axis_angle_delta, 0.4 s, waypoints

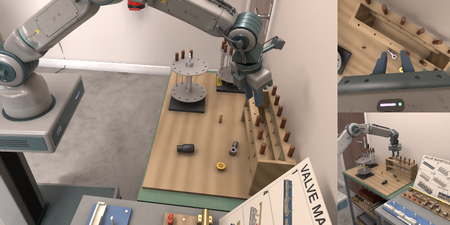R 765 -59 225, 29 17 -94, 50 -87 0, 30. Camera 554 -733 691, -4 79 -61, 100 5 0

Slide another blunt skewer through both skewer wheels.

position: 1.7 -3.2 -3.6; rotation: -0.15 -0.96 -0.22 0.2
